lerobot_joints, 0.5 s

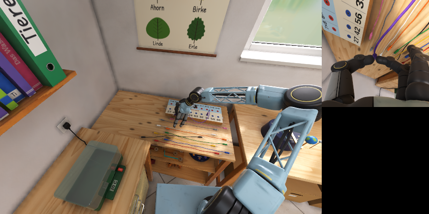R joints 48 70 70 112 109 -39 42, 719 119 139, 17 40 -90, -96 -14 -25, 4, tips 0 -16 159, 30 95 176, 0 12 161, -30 103 173. Torso joints 560. Base. Camera 21 207 933, 70 4 -72, 5 -100 0
{"j1.pos": 47.7, "j2.pos": 69.8, "j3.pos": 69.6, "j4.pos": 111.6, "j5.pos": 109.3, "j6.pos": -38.9, "j7.pos": 42.3, "grip.pos": 3, "thumb_x.pos": 0.0, "thumb_y.pos": -15.6, "thumb_z.pos": 159.0, "index_x.pos": 30.3, "index_y.pos": 94.9, "index_z.pos": 176.4, "middle_x.pos": 0.0, "middle_y.pos": 11.7, "middle_z.pos": 161.1, "ring_x.pos": -30.3, "ring_y.pos": 102.9, "ring_z.pos": 173.4, "t1.pos": 559.8, "forward.pos": 0.0, "left.pos": 0.0, "turn_left.pos": 0.0}

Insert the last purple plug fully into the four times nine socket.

{"j1.pos": 48.1, "j2.pos": 56.3, "j3.pos": 63.2, "j4.pos": 117.1, "j5.pos": 87.7, "j6.pos": -37.8, "j7.pos": 47.0, "grip.pos": 0, "thumb_x.pos": 0.0, "thumb_y.pos": 0.3, "thumb_z.pos": 148.7, "index_x.pos": 30.3, "index_y.pos": 94.5, "index_z.pos": 176.7, "middle_x.pos": 0.0, "middle_y.pos": -13.1, "middle_z.pos": 144.0, "ring_x.pos": -30.3, "ring_y.pos": 107.7, "ring_z.pos": 170.2, "t1.pos": 560.2, "forward.pos": 0.1, "left.pos": 0.0, "turn_left.pos": 0.0}
